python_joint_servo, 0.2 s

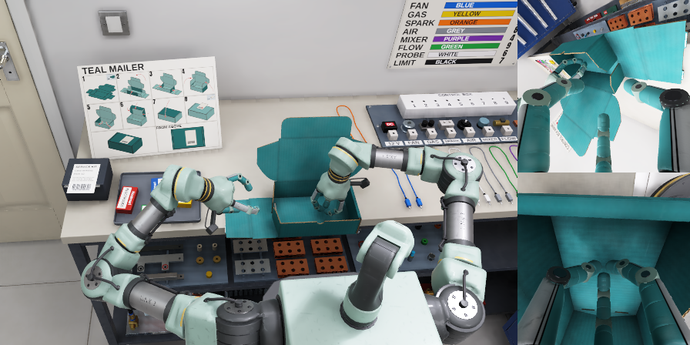R joints 98 26 -98 100 -115 94 74, 512 -76 852, 7 8 -99, -87 49 -2, 7, tips 0 -12 146, 10 6 146, -10 6 147. L joints 55 55 -30 123 -111 92 129, 455 166 966, 27 -70 -66, -1 69 -73, 59, tips 0 38 147, 32 -19 147, -32 -19 147. Torso joints 245. Base. Camera -382 265 1977, 68 -10 -73, -10 -99 4
right.servo_j([1.706, 0.459, -1.707, 1.737, -2.002, 1.643, 1.286])
right.gripper.move(0.007)
right.move_thumb(0.000, -0.012, 0.146)
right.move_index(0.010, 0.006, 0.146)
right.move_middle(-0.010, 0.006, 0.147)
left.servo_j([0.968, 0.955, -0.531, 2.149, -1.929, 1.614, 2.260])
left.gripper.move(0.059)
left.move_thumb(0.000, 0.038, 0.147)
left.move_index(0.032, -0.019, 0.147)
left.move_middle(-0.032, -0.019, 0.147)
torso.move(0.245)
base.move(0.000, 0.000, 0.000)

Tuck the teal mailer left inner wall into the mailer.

right.servo_j([1.689, 0.464, -1.711, 1.749, -2.017, 1.632, 1.308])
right.gripper.move(0.008)
right.move_thumb(0.000, -0.011, 0.146)
right.move_middle(-0.010, 0.005, 0.147)
left.servo_j([0.726, 1.050, -0.358, 2.144, -1.780, 1.451, 2.168])
left.move_thumb(0.000, 0.037, 0.146)
